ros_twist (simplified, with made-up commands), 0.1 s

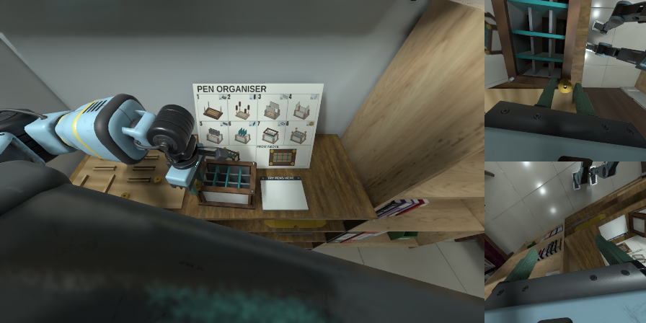R 290 -321 359, 0 0 -100, 0 100 0, 110. L 332 205 120, -1 0 -100, -100 -5 1, 35. Base. Head 15 53. Camera 141 19 543, 58 15 -80, 26 -97 0

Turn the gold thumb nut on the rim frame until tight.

right_twist: {linear: {x: 0.000, y: 0.000, z: 0.000}, angular: {x: 0.00, y: 0.00, z: 0.00}}
right_gripper: {position: 0.110}
left_twist: {linear: {x: 0.000, y: 0.000, z: 0.000}, angular: {x: 0.01, y: 0.00, z: 1.99}}
left_gripper: {position: 0.035}
cmd_vel: {linear: {x: 0.000, y: 0.000}, angular: {z: 0.00}}
head: {pan: 0.00, tilt: 0.00}
